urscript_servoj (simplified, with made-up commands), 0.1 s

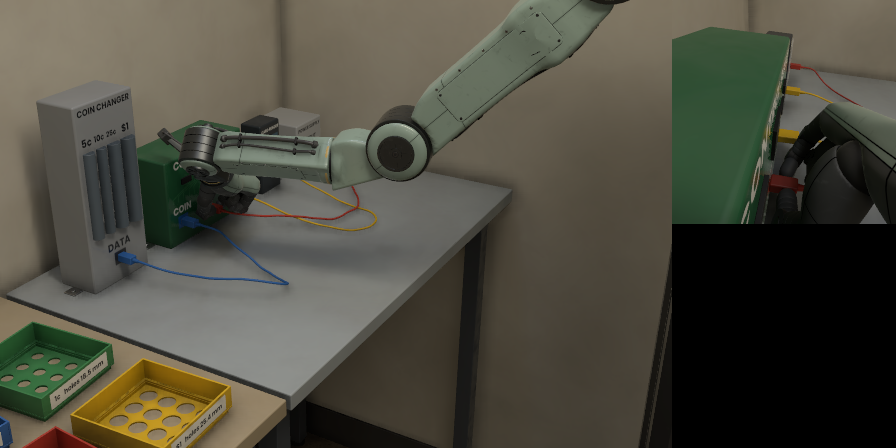R joints -2 38 51 -46 -85 129, 762 -151 37, 43 -21 -88, -42 -91 2, 4, tips 17 38 128, 25 69 133, 8 54 76, -14 52 67. Torso joints 706. Camera 46 1352 782, 27 -86 -42, -95 -30 0
servoj([-0.0268, 0.6619, 0.8845, -0.8072, -1.4837, 2.2438])
rq_move(246)
set_thumb([0.017, 0.038, 0.128])
set_index([0.025, 0.069, 0.133])
set_middle([0.008, 0.054, 0.076])
set_ring([-0.014, 0.052, 0.067])
set_torso([0.706])

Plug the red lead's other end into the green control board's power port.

servoj([-0.0274, 0.6501, 0.9054, -0.8069, -1.4901, 2.2376])
rq_move(222)
set_thumb([0.020, 0.029, 0.129])
set_index([0.024, 0.081, 0.131])
set_middle([0.008, 0.053, 0.082])
set_ring([-0.014, 0.050, 0.072])
